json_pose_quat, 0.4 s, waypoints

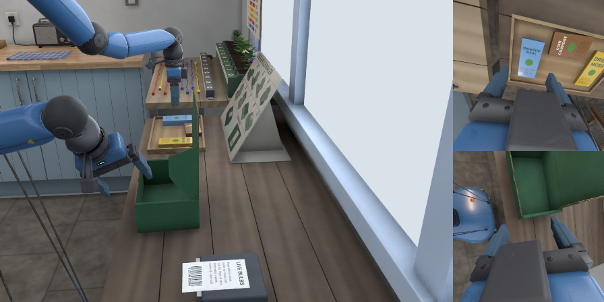R 393 -149 1014, 32 48 -82, 93 1 37, 90. L 486 585 966, 0 0 -100, 0 -100 0, 80. Base. Camera 535 -982 1447, 8 91 -41, 100 -9 -1
{"right": {"position": [0.393, -0.149, 1.014], "rotation": [0.042, -0.636, -0.710, -0.298], "gripper": 0.090}, "left": {"position": [0.486, 0.585, 0.966], "rotation": [0.001, 1.000, -0.001, -0.001], "gripper": 0.080}, "base": [0.000, 0.000, 0.000]}

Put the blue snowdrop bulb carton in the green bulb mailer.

{"right": {"gripper": 0.089}, "left": {"position": [0.488, 0.583, 0.882], "rotation": [-0.001, 1.000, 0.000, 0.000]}}
